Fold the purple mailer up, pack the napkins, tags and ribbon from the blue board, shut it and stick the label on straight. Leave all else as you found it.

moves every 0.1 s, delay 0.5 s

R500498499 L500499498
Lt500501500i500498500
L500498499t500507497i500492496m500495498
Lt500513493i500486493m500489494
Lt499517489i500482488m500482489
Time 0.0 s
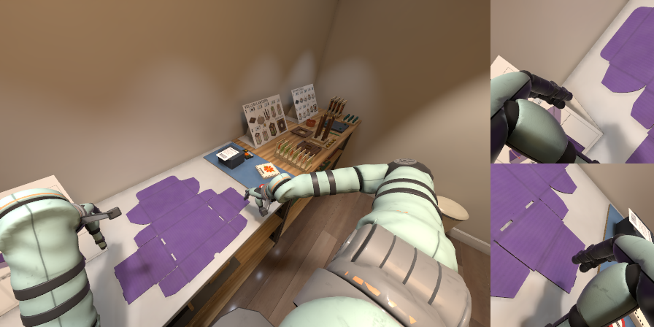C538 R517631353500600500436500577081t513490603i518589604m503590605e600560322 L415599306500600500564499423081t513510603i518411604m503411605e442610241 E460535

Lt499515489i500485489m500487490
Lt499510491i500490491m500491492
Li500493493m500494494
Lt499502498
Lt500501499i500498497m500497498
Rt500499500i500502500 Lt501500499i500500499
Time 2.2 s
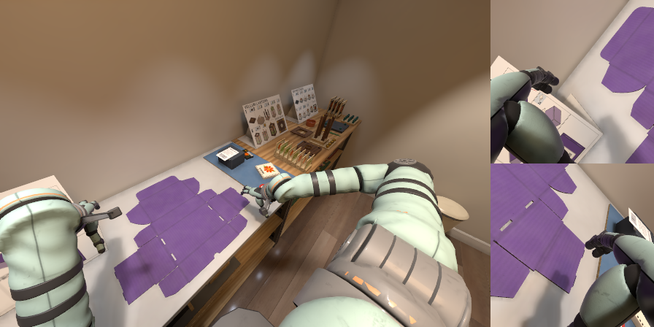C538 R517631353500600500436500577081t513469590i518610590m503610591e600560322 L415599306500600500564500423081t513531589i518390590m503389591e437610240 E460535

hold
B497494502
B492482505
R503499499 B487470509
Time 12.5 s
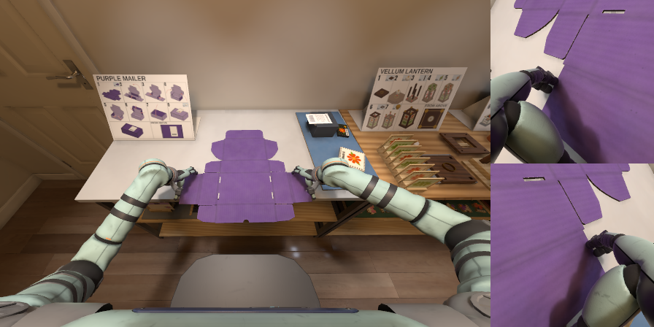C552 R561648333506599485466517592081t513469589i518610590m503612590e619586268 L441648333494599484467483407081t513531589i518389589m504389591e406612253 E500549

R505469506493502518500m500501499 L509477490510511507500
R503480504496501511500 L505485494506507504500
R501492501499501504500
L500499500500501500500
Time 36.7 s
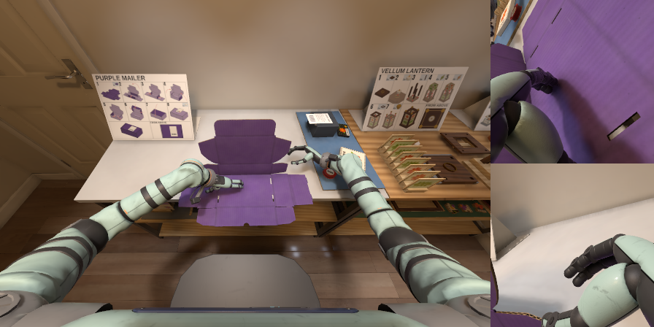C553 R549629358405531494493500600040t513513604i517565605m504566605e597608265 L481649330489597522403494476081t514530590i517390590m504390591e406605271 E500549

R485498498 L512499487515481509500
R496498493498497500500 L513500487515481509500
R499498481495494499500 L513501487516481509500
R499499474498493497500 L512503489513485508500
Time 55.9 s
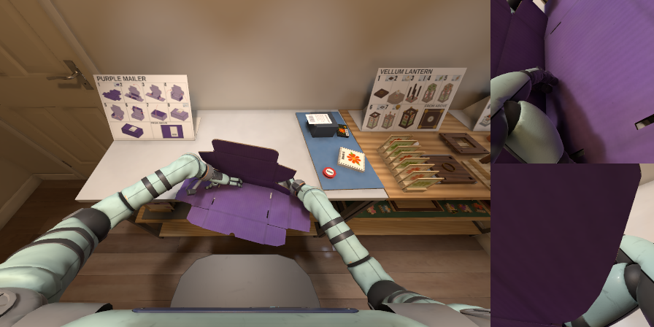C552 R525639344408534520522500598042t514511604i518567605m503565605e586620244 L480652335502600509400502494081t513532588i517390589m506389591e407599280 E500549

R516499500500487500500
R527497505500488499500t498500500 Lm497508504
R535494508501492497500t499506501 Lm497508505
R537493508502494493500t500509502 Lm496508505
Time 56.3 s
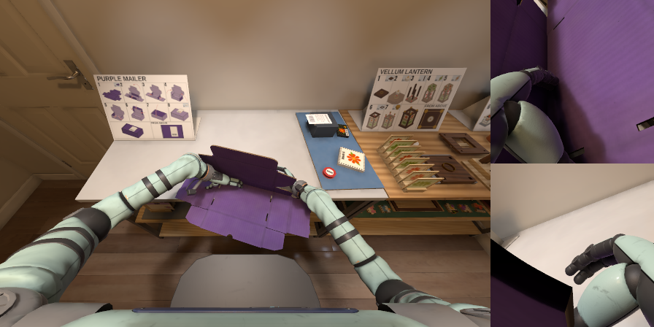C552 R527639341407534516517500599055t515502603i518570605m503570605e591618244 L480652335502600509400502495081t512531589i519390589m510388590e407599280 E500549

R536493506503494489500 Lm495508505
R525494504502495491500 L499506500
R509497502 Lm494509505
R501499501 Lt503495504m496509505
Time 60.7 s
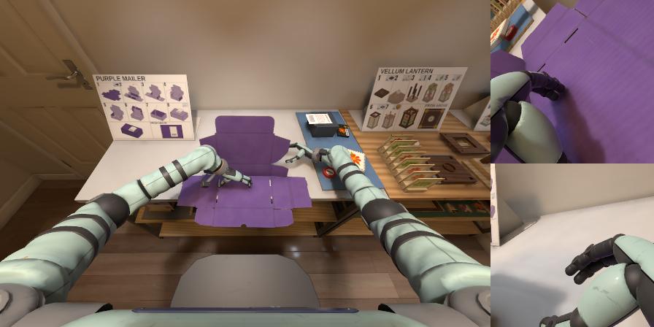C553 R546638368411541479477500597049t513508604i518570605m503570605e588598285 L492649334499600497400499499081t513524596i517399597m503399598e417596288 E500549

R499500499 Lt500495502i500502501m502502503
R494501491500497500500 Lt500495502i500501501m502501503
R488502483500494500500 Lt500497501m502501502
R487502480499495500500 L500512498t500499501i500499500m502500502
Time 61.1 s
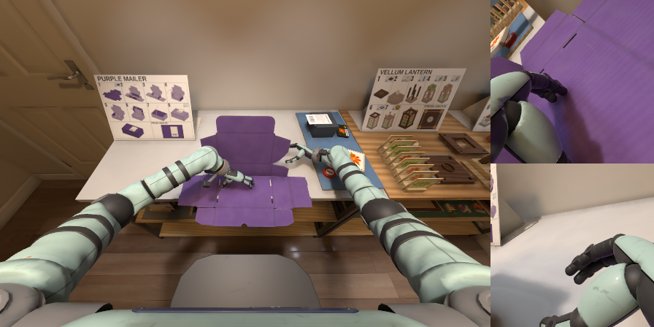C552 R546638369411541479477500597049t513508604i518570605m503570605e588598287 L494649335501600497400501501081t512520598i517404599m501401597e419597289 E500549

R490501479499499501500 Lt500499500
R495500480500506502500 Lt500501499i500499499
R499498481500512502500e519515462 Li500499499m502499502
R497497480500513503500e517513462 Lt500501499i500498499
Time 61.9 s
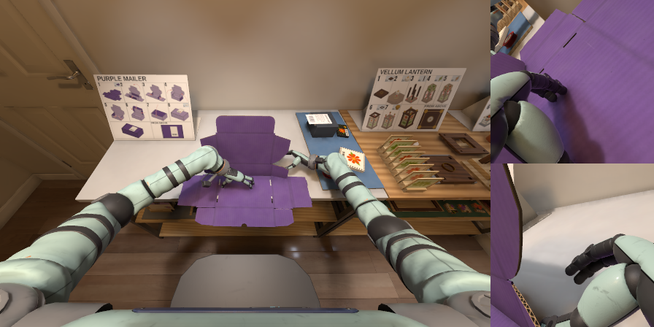C552 R541639358411541478476500597049t513509604i518570605m503570605e592605275 L494649335501600497400501501081t513521597i517403599m502401597e419597289 E500549

R484503494500505501500 Lt500496502i500502501
R484502495500506501500 Li500501500
R485501495500507500500t501498501 Lt500497501m502500502
R491499496500505500500
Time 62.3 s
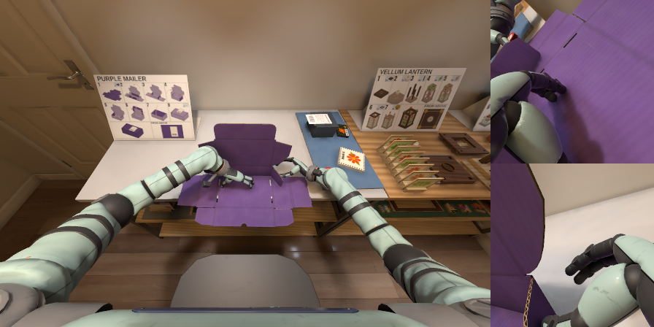C552 R536638349407536495495500600047t512510604i518570605m503570605e598611258 L494649335502600497400502501081t513522597i518402599m502401597e419597289 E500549

hold
Rt501500500
Rt501501500 Lt500496502i500502501m501501503
hold
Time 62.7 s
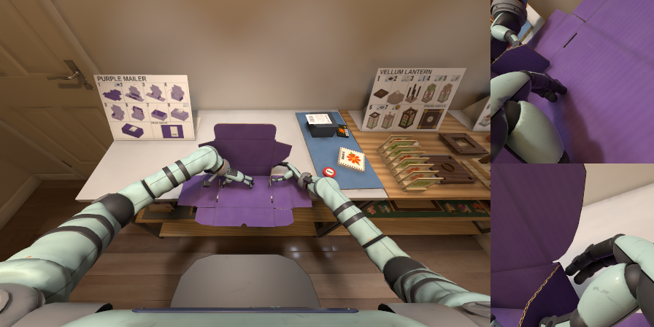C552 R529639346406534505505500600050t513508604i518570605m503570605e596613254 L494649335501600497400502501081t513522597i518402599m502401597e419597289 E500549

Rt500501500 Lt500495502
hold
R501500501t500501499
Rt500502499
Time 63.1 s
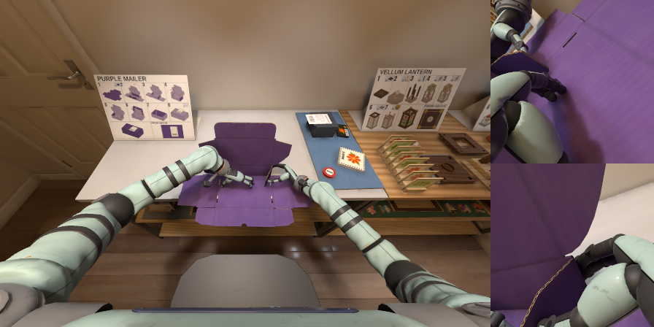C552 R527639345406535507508500600051t513507605i518570605m503570605e596613253 L494649336501600497400501501081t513521597i518402598m502401596e419597289 E500549

Rt499502499
hold
Rt499501500
Rt499503500i500498500m500498500
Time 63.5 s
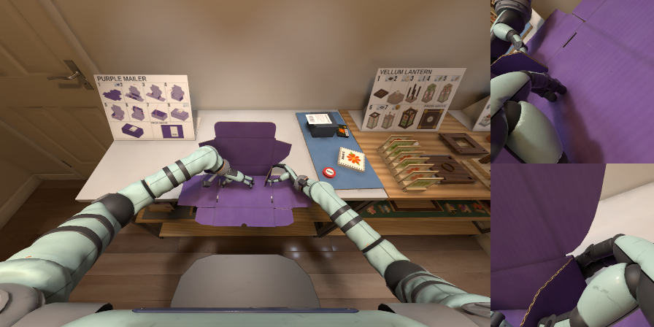C552 R527639345406534507508500600050t514507605i518570605m503570605e596614254 L494649336501600497400501501081t513521597i518402598m502401596e419597289 E500549

R499499502500502500500t500508500i500492500m500492500 L500511498500500503500
R497499504500504500500t500513500i500488500m500488500 L500511498502500503500
R496499504500505500500i500497500m500488500 L500511498502500503500
R495499503500505500500t500511500i500503500m500502500 L499511497502500503500
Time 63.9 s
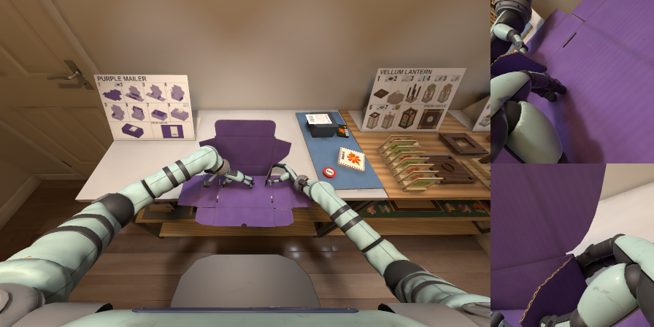C552 R527639345406534507508500600049t513509604i518570605m503570605e596614254 L494649336501600497400501501081t513521597i518402598m502401596e419597289 E500549

R495499503500504500500t500499500i500498499m500500499 L499511497503500503500
R496499504500504500500t501501500i500494500m500498499 L500511498503500503500
R495500504500505500500t500501499i500492499 L500511498502500503500
R496500504500505500500t501504499i500494499m500496499 L500511498502500503500
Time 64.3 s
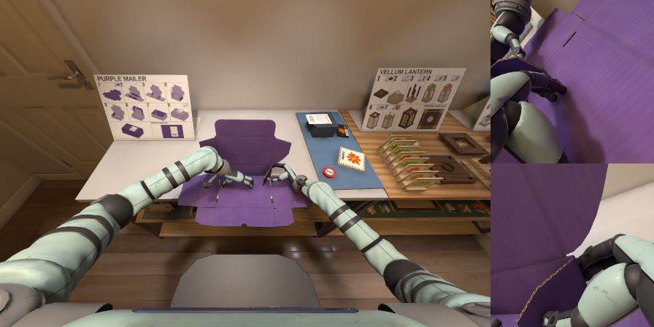C552 R526639347407535512513500599032t512517604i518562605m503561606e596614254 L494650336501600500400501501081t513521597i518402598m502401597e418598289 E500549

R498500503t501505499i500495499m500496500
Rt501506499 Lt500497501
Rt501506499i500496500m500497500
Rt501507498i500495499m500497499
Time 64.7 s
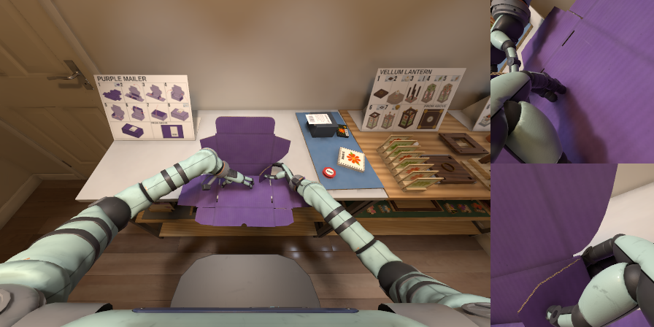C552 R524639349408535518519500598027t512520604i518560605m503560605e591616253 L494650336501600505400501501081t513521597i517402598m502401597e417599287 E500549

Rt500506499i500494499m500497499
Rt500505499i500494499m500496499
hold
Rt500504499i500495499
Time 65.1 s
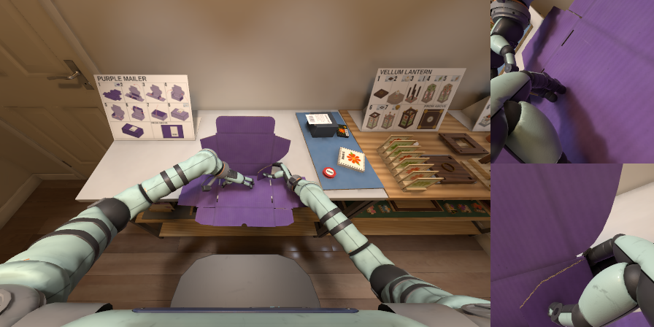C552 R523639349408535520522500598021t513523603i518557605m503556605e589617252 L494650335501600507400501501081t513521597i517402598m502401597e417599287 E500549

Rt500504499m500497500
Rt500504499
Ri500496500
Rt500504499m500497499
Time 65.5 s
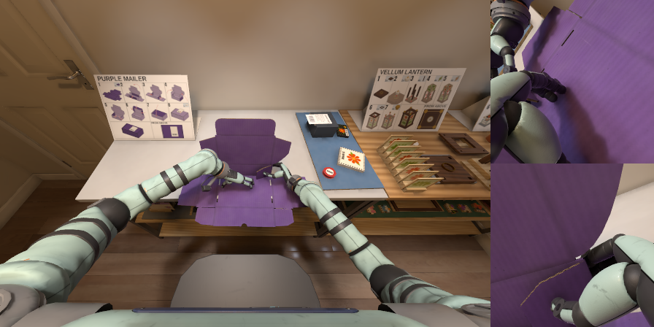C552 R523639349408535520522500598013t513528603i518553604m503553604e589617252 L494650335501600507400501501081t513520597i517401598m502401597e417599287 E500549

hold
Rt500504499i500496499
Rm501497500
Rt500503500
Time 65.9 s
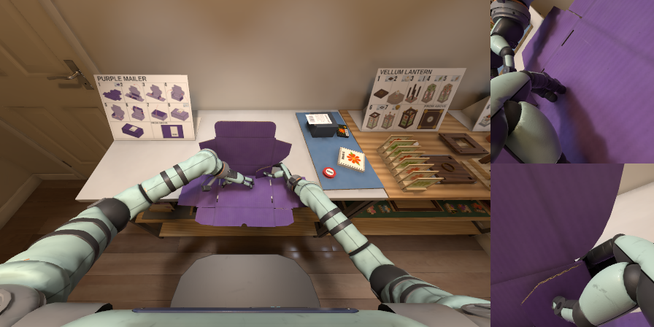C552 R523639349408535520522500598010t513529602i518551604m503552604e589617252 L494650335501600507400501501081t513520597i517401598m502401597e417599287 E500549

R502499498500499501500t500501500i500499500m500499500
R503499496500498501500t500499500i500501500m499501499
R504499495500497500500t500498500i500503501m499502500
R505499494500496500500t500497500i500503500m500502499e518491505
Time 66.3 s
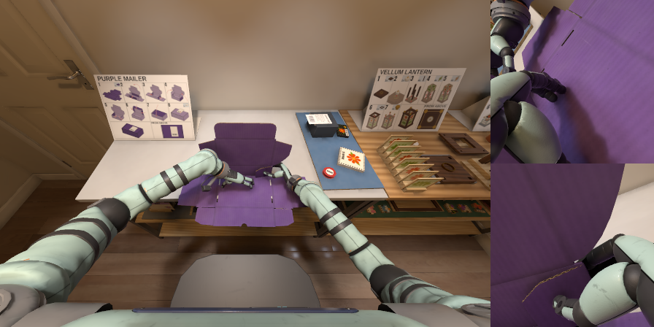C552 R523639349408535520522500598007t513530602i518549604m503550604e589617252 L494650335501600507400501501081t513520597i517401598m502401597e417599287 E500549

R505499494500496500500t500497500i500503500m500502500e518490505
R505499494500496500500t501494500i500505499m500504499e514492504
R505499494500497500500t500487501i499512499m500510499e512493502
R506499494499497500500t500483502i499517499m501512499
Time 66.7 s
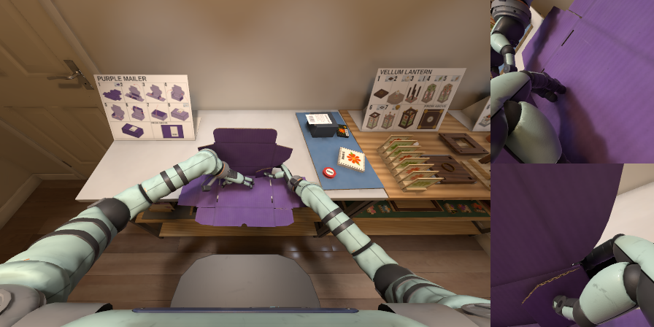C552 R524639348408534518519500598010t512529603i518551605m503552605e593616252 L494650335501600507400501501081t513520597i517401598m502401597e417599287 E500549

R507499498499495500500i499516499m501513498
R508499503500493500500i500508500m501511499e506493509
R508499506500493500500t500496500i500500501m500503500e502496509
R510498506500494500500i500496501m500498501e499499506
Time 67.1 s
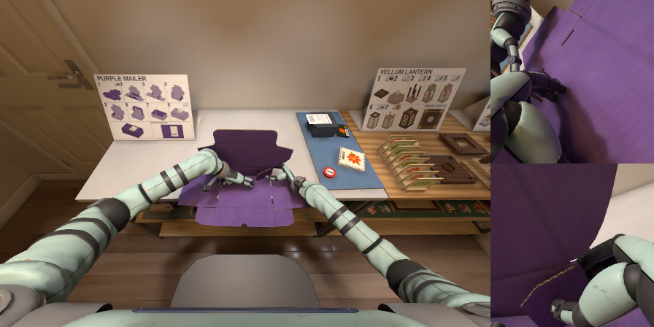C552 R525639345407534513514499599025t513523603i518560605m503562606e599612254 L494649335501600507400501501081t513520597i518401598m502400597e417599287 E500549

R522497506500495499500
R536495506501495497500m500497501
R541494505502493492500
R538493504503491489500
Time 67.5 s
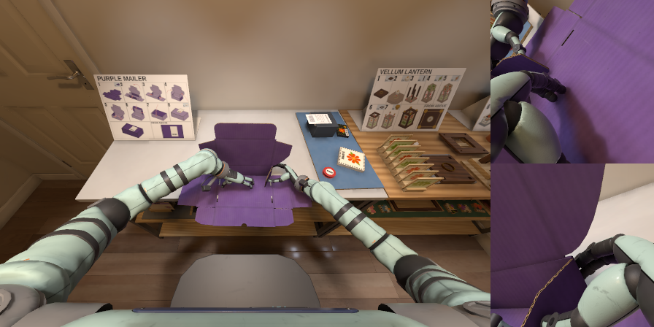C552 R528639345406535505505500600052t512510605i518574605m504575604e601610257 L494649335501600507400501501081t512520597i517401598m502401597e417599287 E500549

R524495503502494492500
hold
hold
hold
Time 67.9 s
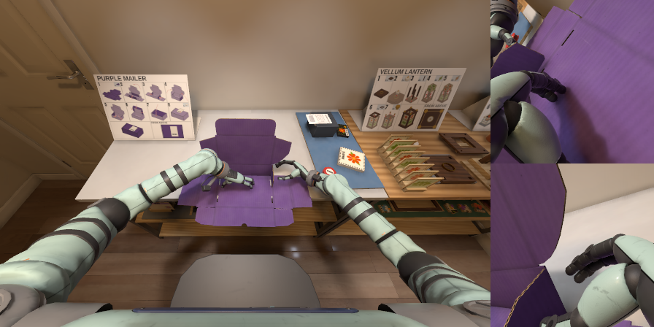C552 R542637347409541497496498600049t512509605i518570605m504571605e605606258 L494649335501600507400501501081t512520597i517401598m502401597e417599287 E500549

hold
R506498489505497491500t500497500i500502500m500502500
R511496477510494483500t500492500i500508500m500508500
R512495472511494481500t500486500i500513500m500513500
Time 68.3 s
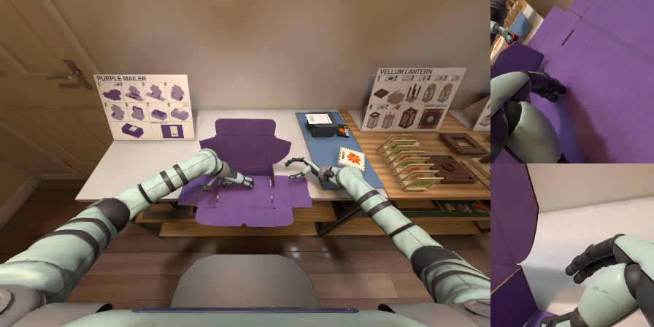C552 R548636348412547493490497599049t512509605i518570605m504571606e608603259 L494649335501600507400501501081t512520597i517401598m502401597e417599287 E500549

R511497471511493480500t501484499i500515499m500517500
R507503466513490482500t501483496i500517496m500518497
R503508460514487484500t501484493i500518492m500518493
R501510457514486485500t500482491i500517490m500515491
R501510457514486485500t498482487i500515489m500517487
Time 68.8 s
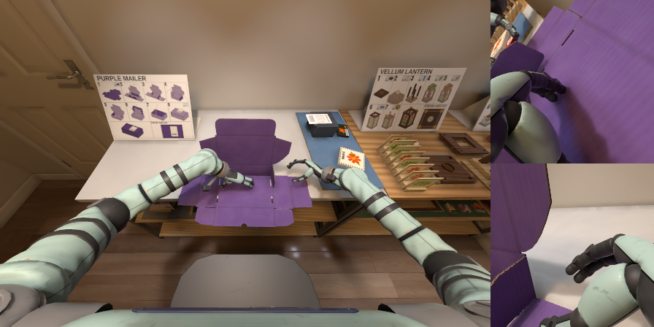C552 R551636341422562494484489598058t512504605i518575606m504575606e616598253 L494649335501600507400501501081t513520597i517401598m502401597e417599287 E500549

R500509459513486485500t500487490i500512491
R499509460513486486500i500508494m500508494
R497509460513487487500
R493509461511488489500t500499499
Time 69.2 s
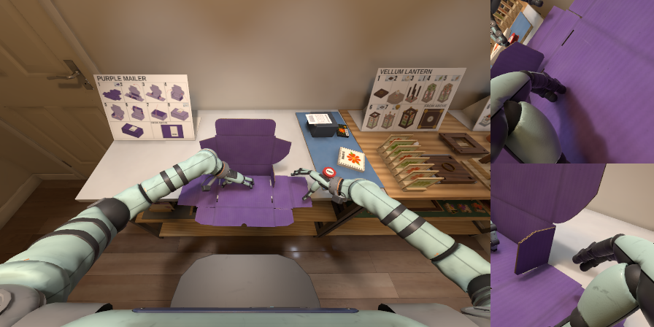C552 R554638325442582499464476590081t513485601i518595601m504596602e623593241 L494649335501600507400501501081t512520597i517401598m502401597e417599287 E500549

R486510463508490493500
R480511464507491495500
R478512465506492497500
R476514467505493498500
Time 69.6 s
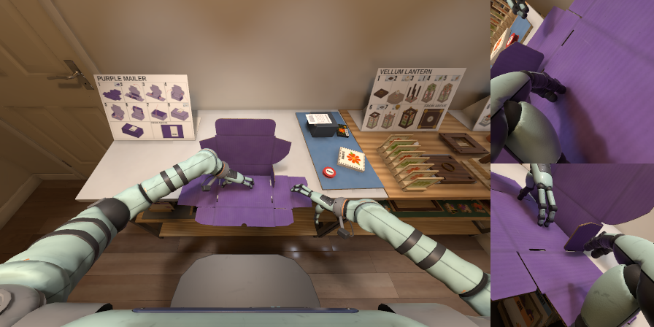C552 R555643307462592508441469575081t513469590i518609591m504610591e625590228 L494649335501600507400501501081t512520597i517401598m502401597e417599287 E500549

R472520473505496500500
R469526481505498502500
R467531490505500504500
R468533501504502505500
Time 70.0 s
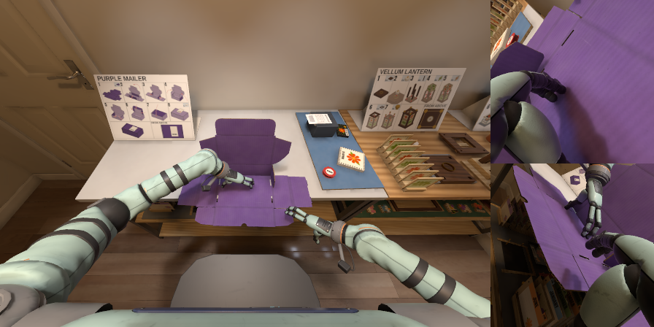C552 R548648290471594516427467560081t513469589i518610590m504610591e622592216 L494649336501600507400501501081t512520597i517401598m502401597e417599287 E500549

R474527517502502503500
R481515530501502502500
R490492526499501501500e483514506
R498471515498499498500e485506487
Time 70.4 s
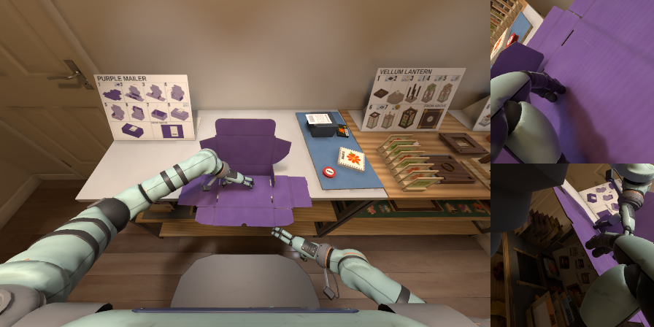C552 R535658280469592522425461553081t513469589i518610590m504610591e612601211 L494649336501600507400501501081t512520597i517401598m502401597e417599287 E500549

R500461509496499495500e482506482
R498459507494499492500m499503498e480509491
R496461511492499489500e480513508
R495464517490499486500m498504497e481517529
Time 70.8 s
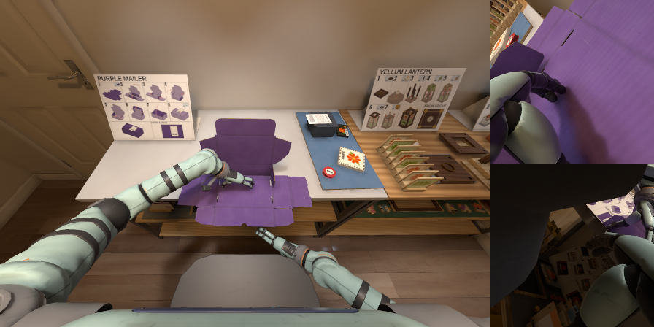C552 R524668287465590527428456554081t513469589i518610590m505610591e603610217 L494649335501600507400501501081t512520597i517401598m502401597e417599287 E500549

R494468523489499485500e482517549
R494473528489499485500m498504497e482514562
R494480531489499485500m498504497
R495487534489499485500m497504497
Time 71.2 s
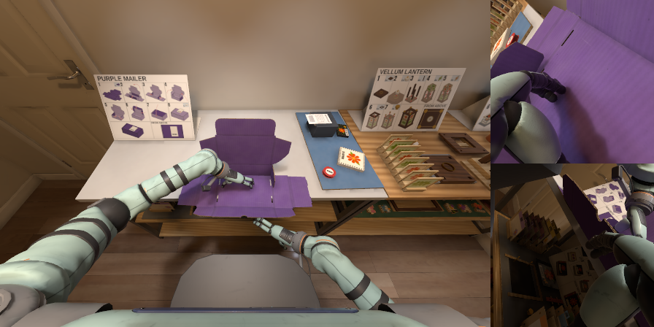C552 R523652291473594519423467555081t513469589i518610590m505609593e595614215 L494649336501600507400501501081t512520597i517401598m501400597e417599287 E500549

R497495536492499487500m497504497
R500504535495499491500m496505497
R502508521497500496500
R502509506m495505498
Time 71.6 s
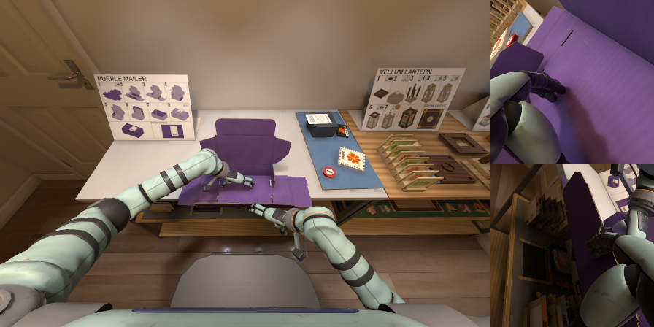C552 R521640300495600504417494556081t513469589i518610590m505609592e588620239 L494649336501600507400501501081t512520597i517401598m501400597e417599287 E500549

R502513501m492507498
R502515500m493507499
Rm493506500
Rm493505501
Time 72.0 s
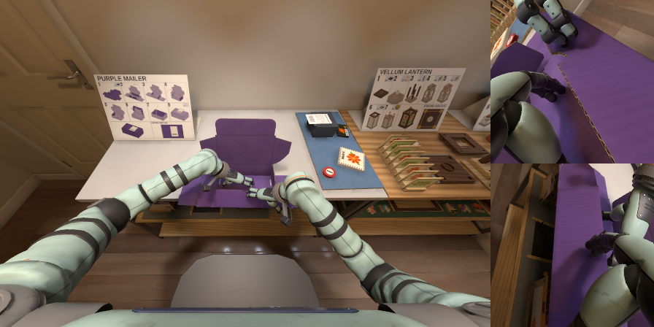C552 R520639313511599493416513553081t513469589i518610590m508608590e584618257 L494649336501600507400501501081t512520597i517401598m501400597e417599287 E500549

Rm493505502
hold
Rm492504503
hold
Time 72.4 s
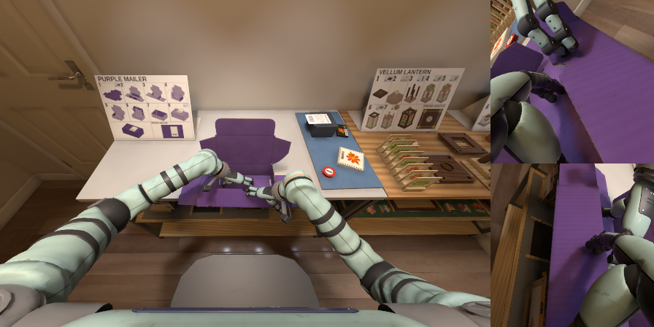C552 R519641313508600496416509553081t513469589i518610590m505610588e584618256 L493650336501600507400501500081t511520597i516401598m501401597e417599288 E500549

hold
hold
hold
Rm494503502
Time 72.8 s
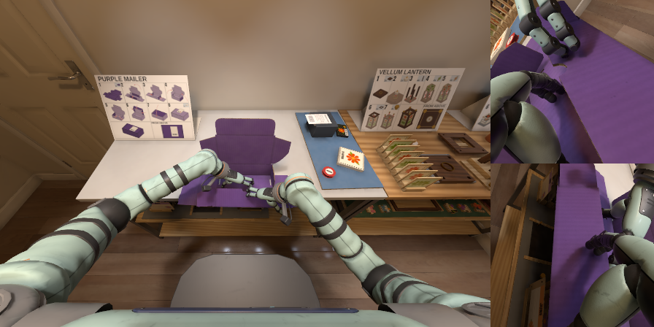C552 R520642313507600497416508553081t513469589i518610590m504612589e584619255 L494650336501600507400501500081t511520597i516401598m501401597e417599288 E500549

hold
hold
R502510504m494502501
Rm495502500
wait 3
Rm495501501
hold
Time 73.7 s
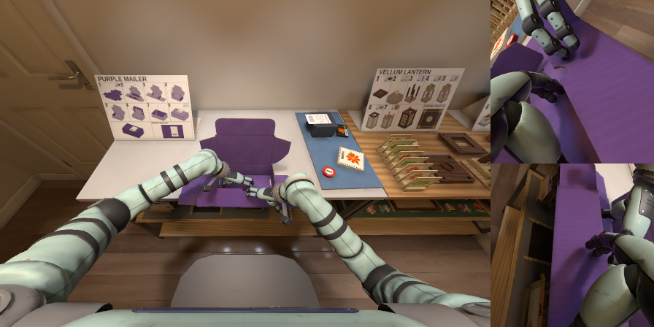C552 R520642313507600497416508553081t513469589i518610590m503612590e584619254 L494650336501600507400501500081t511520597i516401598m501401597e417599288 E500549

R501509504
Rm495500502
hold
hold
hold
hold
Rm496500503
hold
hold
hold
hold
hold
hold
Rm496500503
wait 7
Rm496499504
hold
hold
Rm496499503
hold
hold
hold
hold
